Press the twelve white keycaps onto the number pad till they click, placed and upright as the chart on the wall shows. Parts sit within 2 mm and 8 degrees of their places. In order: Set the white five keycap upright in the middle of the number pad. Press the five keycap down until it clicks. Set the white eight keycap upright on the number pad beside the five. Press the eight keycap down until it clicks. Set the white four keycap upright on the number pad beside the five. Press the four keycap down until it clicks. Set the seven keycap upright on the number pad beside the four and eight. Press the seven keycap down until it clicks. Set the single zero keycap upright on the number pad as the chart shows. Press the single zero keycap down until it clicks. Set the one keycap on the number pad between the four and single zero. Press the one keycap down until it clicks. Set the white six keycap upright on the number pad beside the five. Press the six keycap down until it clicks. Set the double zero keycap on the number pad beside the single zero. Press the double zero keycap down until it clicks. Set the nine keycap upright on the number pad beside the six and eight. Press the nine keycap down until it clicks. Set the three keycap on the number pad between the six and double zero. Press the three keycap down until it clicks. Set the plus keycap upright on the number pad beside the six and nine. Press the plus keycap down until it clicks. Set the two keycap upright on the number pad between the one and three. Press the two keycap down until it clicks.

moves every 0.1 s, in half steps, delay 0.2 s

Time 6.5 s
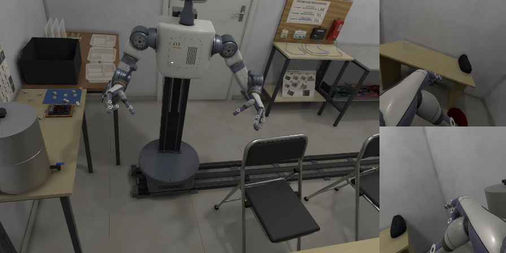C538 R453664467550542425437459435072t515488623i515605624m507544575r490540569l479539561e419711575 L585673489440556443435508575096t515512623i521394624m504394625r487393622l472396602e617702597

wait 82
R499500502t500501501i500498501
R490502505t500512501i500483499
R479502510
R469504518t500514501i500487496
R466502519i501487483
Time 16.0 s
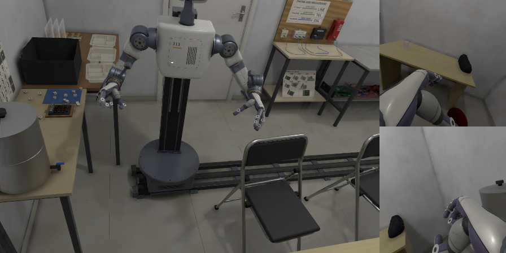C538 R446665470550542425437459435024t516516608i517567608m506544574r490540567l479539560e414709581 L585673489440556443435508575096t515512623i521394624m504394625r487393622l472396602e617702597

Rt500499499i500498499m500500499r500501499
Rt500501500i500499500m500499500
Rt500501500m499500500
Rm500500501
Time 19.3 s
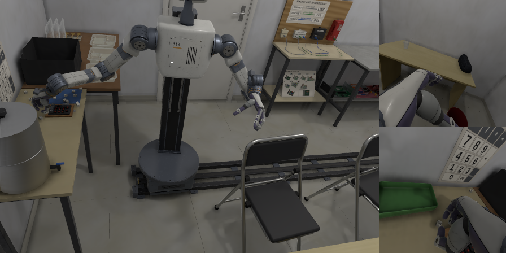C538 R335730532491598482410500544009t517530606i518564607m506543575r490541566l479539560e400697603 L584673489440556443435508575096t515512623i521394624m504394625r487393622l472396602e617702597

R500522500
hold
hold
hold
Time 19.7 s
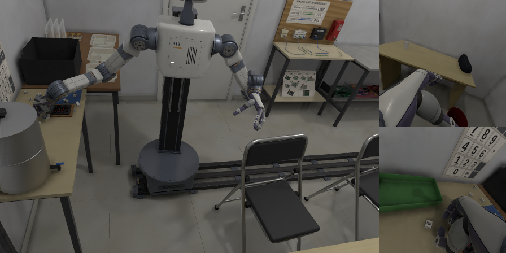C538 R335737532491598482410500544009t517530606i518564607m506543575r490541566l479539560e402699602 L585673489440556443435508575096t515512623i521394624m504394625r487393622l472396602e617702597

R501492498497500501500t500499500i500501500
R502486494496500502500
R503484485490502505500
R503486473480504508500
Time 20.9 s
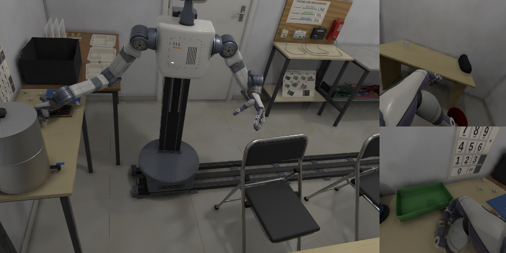C538 R335737520476587458413500549010t517529606i518565608m506543575r490541566l479539560e409705601 L584673489440556443435508575096t515512623i521394624m504394625r487393622l472396602e617702597

hold
R495510504499500502500
R490520505
R491524506
R496516502
R500508500
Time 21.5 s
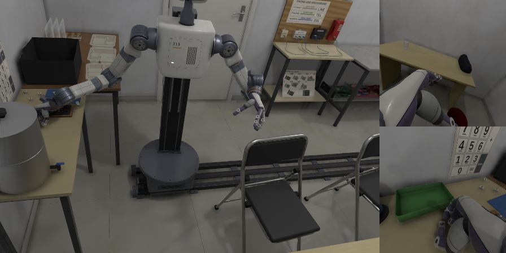C538 R334739520476587457413500549010t517529606i518565608m506543575r490541566l479539560e410705601 L585673489440556443435508575096t515512623i521394624m504394625r487393622l472396602e617702597

hold
hold
hold
Rt500505500i500495500
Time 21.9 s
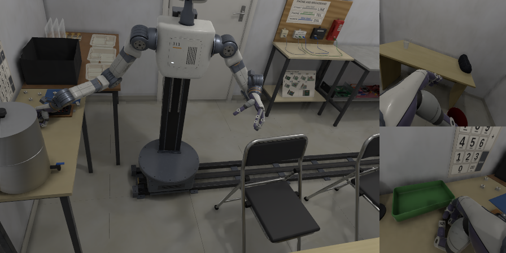C538 R334741520476587457413500549010t517529606i518565608m506543575r490541566l479539560e410705600 L585673489440556443435508575096t515512623i521394624m504394625r487393622l472396602e617702597

hold
hold
Ri500495500
Rt500497500i500499500
R500502500t500500499i500497499m500500499r500500499l500500499
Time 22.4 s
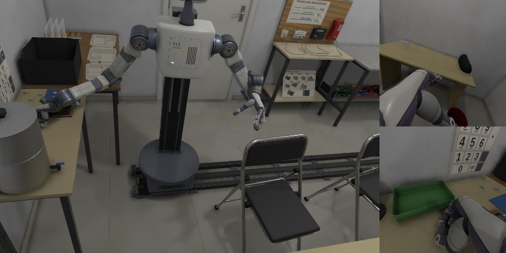C538 R334741520476587457413500549004t517533606i518561608m506543574r490541566l479539560e410705600 L585673489440556443435508575096t515512623i521394624m504394625r487393622l472396602e617702597

Rt501503497i501496497m500500497r500500497l501500497
Rt501506497i501494497
Rm500500497r500500497
Ri501493497m500500497r500500497l501500497
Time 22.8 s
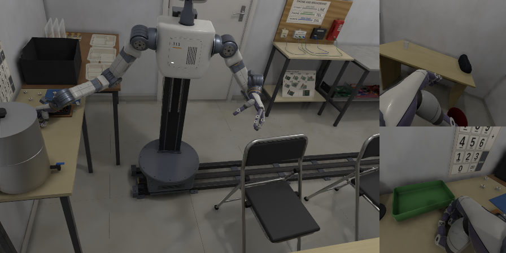C538 R334741520476587457413500549004t518532606i518560608m506543572r490541564l479539558e410705600 L585673489440556443435508575096t515512623i521394624m504394625r487393622l472396602e617702597

Rm500500497
Rm500500497r500500497
Rm500500497r500500497l500500498
hold
Rt499506497m500500497r500501497l500501498
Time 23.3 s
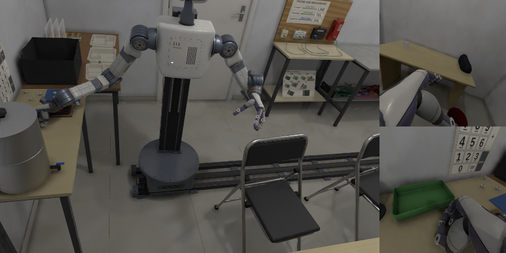C538 R334741520476587457413500549004t518533606i518560608m506543568r490540560l480539554e410705600 L585673489440556443435508575096t515512623i521394624m504394625r487393622l472396602e617702597

R500500500
R500494500498498499500
R501484503498496499500m500501498r499501499l500501499
R502472508500486500500
R503464517500472500500e484474554
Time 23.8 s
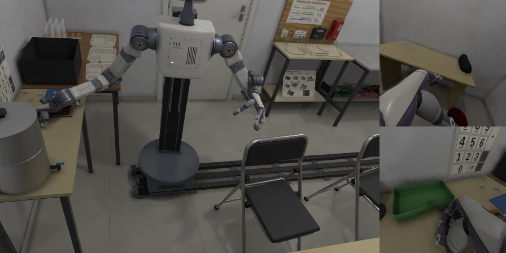C538 R334741520476587457413500549004t518533606i518560608m506543565r491541557l479540552e410705601 L585673489440556443435508575096t515512623i521394624m504394625r487393622l472396602e617702597

R507462529500450500500m500501499r500501499l500501500e477452590
R511462538500430500500e469426616
R513466542499420502500e463402622
R514474540500418500500e458384609
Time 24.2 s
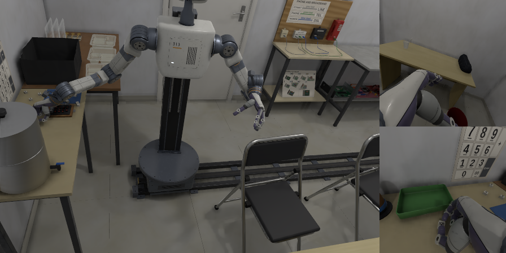C538 R335736522482587454407500537004t517533606i518560608m506544563r490542557l479541551e408701610 L585673489440556443435507575096t515512623i521394624m504394625r487393622l472396602e617702597

R514480538498422499500e463394581
R512486537498428499500e475420553
R510490533498434499500e485448531
R508492532497436501500e483460515
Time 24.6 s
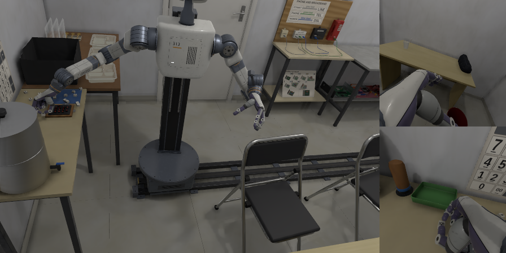C538 R339730531511587452402500479005t517533606i518560608m506545563r490542556l478542551e400681631 L585673490440556443435508575096t515512623i521394624m504394625r487393622l472396602e617702597

R507494529497438501500e495496497
R510496533500432500500e506536476
R516498534500422500500e499544461
R519502536498416499500e476518456
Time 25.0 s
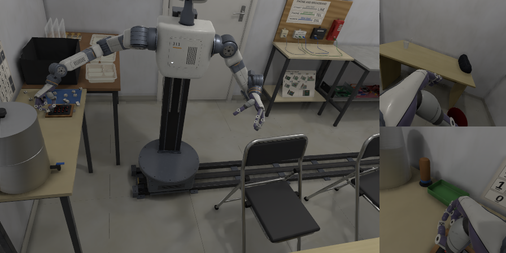C538 R342728537530587461420500440005t517533606i518560608m506545563r490542556l478542551e398673635 L585673489440556443435508575096t515512623i521394624m504394625r487393622l472396602e617702597

R517504535498416499500
R519508536500416500500
R520512535500416500500
R516518530500432500500
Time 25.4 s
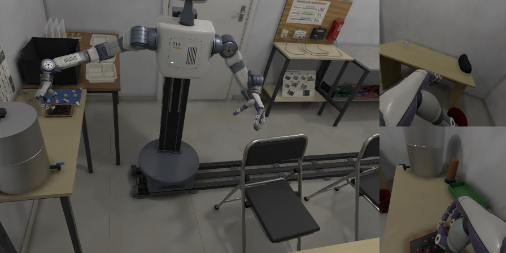C538 R346728545546587480461500408005t517533607i518559608m506545562r490542556l478542551e395678627 L585673489440556443435508575096t515512623i521394624m504394625r487393622l472396602e617702597

R510522521500450500500
R506520513503472499500
hold
hold
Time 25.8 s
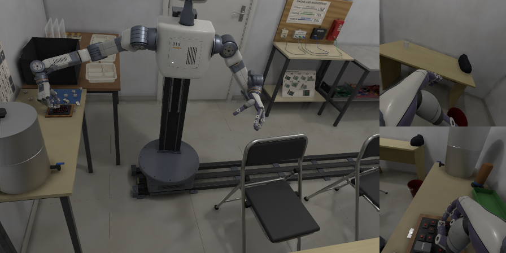C538 R349731552550587502507499400005t517533607i518559608m506545563r490542556l478542551e387676617 L584673489440556443435508575096t515512623i521394624m504394625r487393622l472396602e617702597

hold
R502506501500506500500
R503512502501510498500
R503516502
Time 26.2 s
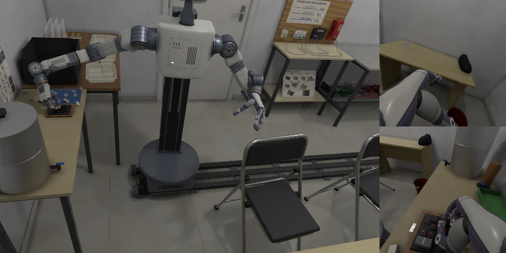C538 R349732552550587505512500401005t517533607i518559608m506545562r490542556l478542551e386675615 L585673489440556443435508575096t515512623i521394624m504394625r487393622l472396602e617702597

R502514501
R500510500
hold
hold
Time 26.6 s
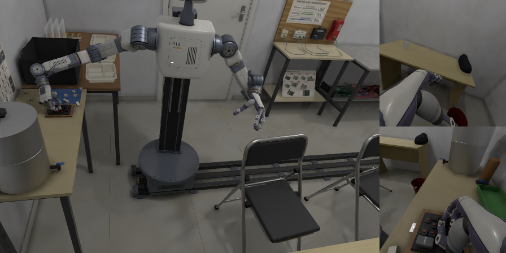C538 R350735553551586504507500400005t517533607i518560608m506545563r490542556l478542551e387677616 L585673489440556443435508575096t515512623i521394624m504394625r487393622l472396602e617702597

hold
Rt500503499i500497499
Rt500499500i500499500
R500498500t500498500i500502500
R500492500
R500488500t501500500m500499502r500499501l500499501
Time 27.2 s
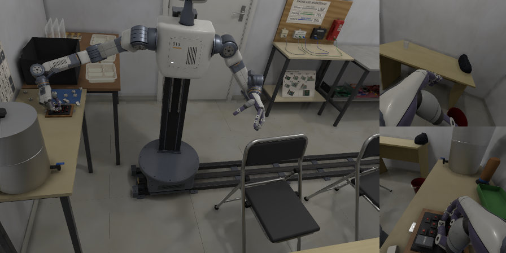C538 R350735553550586504508500400005t517532607i518559608m506545562r490542556l478542551e387677616 L585673489440556443435508575096t515512623i521394624m504394625r487393622l472396602e617702597

Rt500501500i500501500m500499505r500497503l500499504
Rm500499506r500498506l500499503
Rm500500506l501499506
Rm500500506r500500503
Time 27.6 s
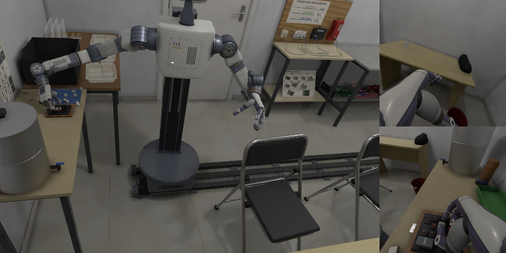C538 R350734553550586504508500400007t518531607i518561608m506545564r490542557l478541552e387677616 L585673489440556443435508575096t515512623i521394624m504394625r487393622l472396602e617702597

Rt500505500i500495500m500500506r500500505l501499505
R503502499
R504506501
R504512501i500498500
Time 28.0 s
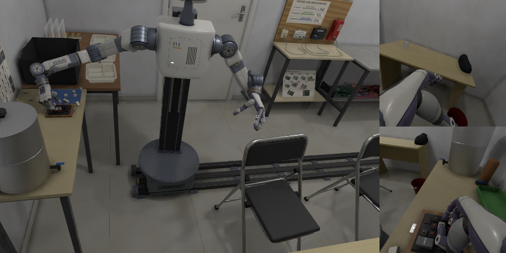C538 R350734553550586504508500400005t517533607i518561608m506544572r490540563l479539558e387677616 L585673489440556443435508575096t515512623i521394624m504394625r487393622l472396602e617702597

R502516501t500501500
R500520500t500501500
R500524500t500498500i501497499m500500499r500500499l500500499
Rt500501499i501495498m500500497r500500498l500500497
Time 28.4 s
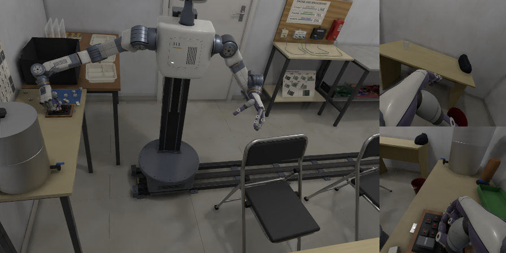C538 R350735553551586503507500400000t518537606i519557608m506544574r490540566l479539560e388677616 L585673489440556443435508575096t515512623i521394624m504394625r487393622l472396602e617702597

Rt499503499i501494498r500500497
Rm500500497r500500497l501500497
Rt498504499m500500497r500500497l501501497
Rt499502500i500499500m500500497r500500497
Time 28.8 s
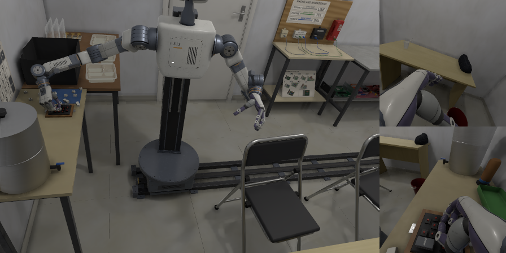C538 R350736552550587503508499400000t520538604i520552606m506544572r490540564l479539558e388678615 L585673490440556443435507575096t515512623i521394624m504394625r487393622l472396602e617702597

R501510506i500501501l500500499
R501498506t498497502i499506502m500500502r500500501l501500501
R503488507501504498500t498492503i498511502m500499504r500501504l500500502
R506482506501506498500t498491502i498512502l500500502e506490523
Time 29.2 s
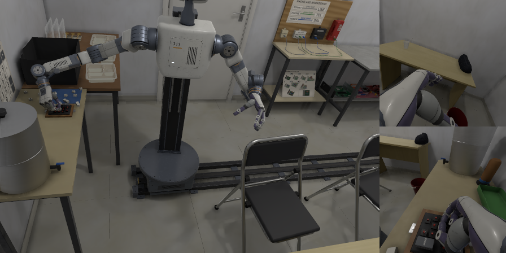C538 R350736552550587503508499400000t520539604i520552605m507544568r490540561l479540555e388678616 L585673489440556443435507575096t515512623i521394624m504394625r487393622l472396602e617702597

R517480511500514500500t499493501m500500503r500501503l500500502e517492540
R530480520500522500500r500500502l500500502
R545484537500540500500m500501502e582524590
R556484556499562502500e633550604
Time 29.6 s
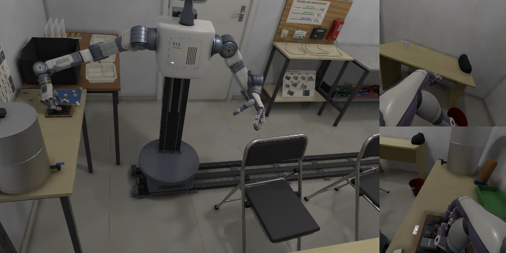C538 R352733554550587501501500400008t517531606i518564608m507543573r490541565l479540558e389676620 L585673489440556443435508575096t515512623i521394624m504394625r487393622l472396602e617702597

R560486573501580503500l500499501e671560605
R552488582501586503500e679540591
R540494586502590501500
R524500587500590500500
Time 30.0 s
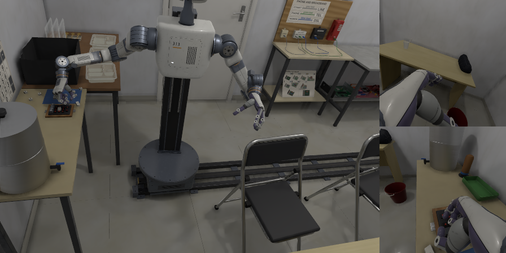C538 R362730564545587480459500409010t517530606i518565608m507544574r490540566l479539559e412684639 L584673490440556443435508575096t515512623i521394624m504394625r487393622l472396602e617702597

R506508590502590501500e629470556
R490512592502588501500e595438560
R478516588502582501500e558426554
R467524579500574500500e533446534
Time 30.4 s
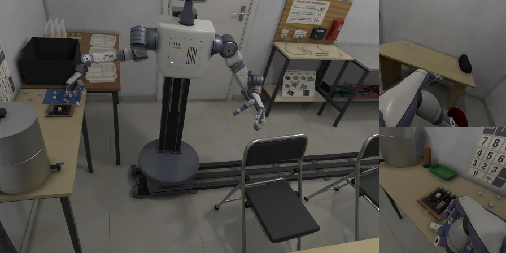C538 R365730581524588460414500449010t517530606i518565608m507544574r490540566l478539560e443684652 L585673489440556443435508575096t515512623i521394624m504394625r487393622l472396602e617702597

R466528559500558500500e513472516
R473530537500536500500e501490506
R485522519502518501500e496496502
R493512507e496500499
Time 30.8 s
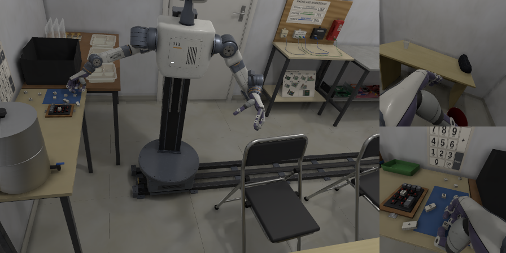C538 R359734595504588453400500491010t517530606i518565608m507544574r490540566l478539560e451673660 L585673489440556443435508575096t515512623i521394624m504394625r487393622l472396602e617702597

hold
hold
hold
R493510500e483492503
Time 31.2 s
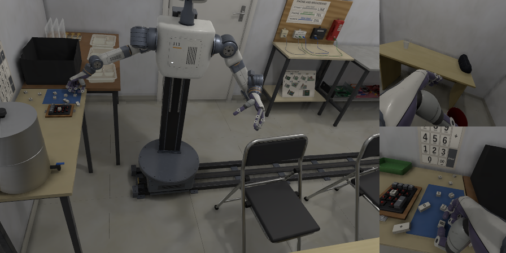C538 R357737596501589454400500496010t517530606i518565608m507544574r490540566l478539560e450673660 L585673489440556443435508575096t515512623i521394624m504394625r487393622l472396602e617702597

R487518498498500499500e470484506
R488520500e470482506
R496516499e482490502
hold
hold
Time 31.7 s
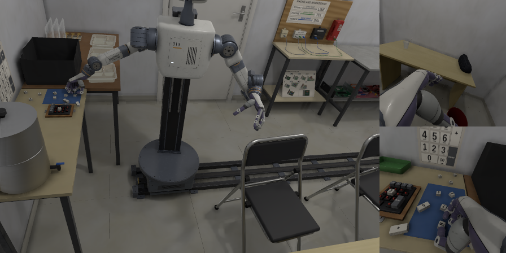C538 R355739596502588453400500496010t517530606i518565608m507544574r490540566l478539560e446671661 L584673489440556443435508575096t515512623i521394624m504394625r487393622l472396602e617702597

R500502500
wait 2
Rt500505500i500495500
hold
Ri500495500
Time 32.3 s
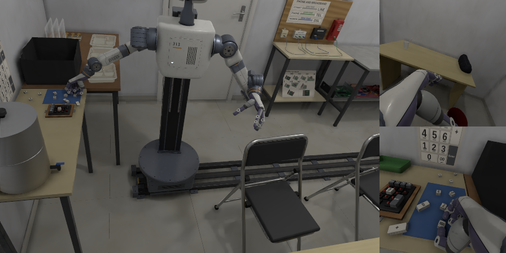C538 R355740596502588453400500496010t517530606i518565608m507544574r490540566l478539560e445670661 L585673489440556443435508575096t515512623i521394624m504394625r487393622l472396602e617702597

Ri501495500
Rt500498500i500498499
Rt501501498i501496497m500500498r500500498l501500498
Rt501504497i501495496m500500497r500500497
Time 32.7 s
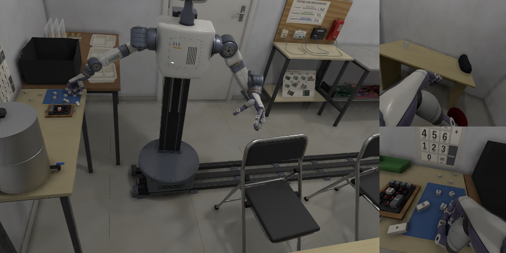C538 R355740596502588453400500496004t517534606i518561608m507544574r490540566l478539560e445670661 L585673489440556443435508575096t515512623i521394624m504394625r487393622l472396602e617702597

Ri501496498m500500497l501501497
Rt500506497i501494498m500500497r500500497
Rt500505498i501495499m500500497r500500497l501500497
Rt500504498m500500497r500500497l500500498
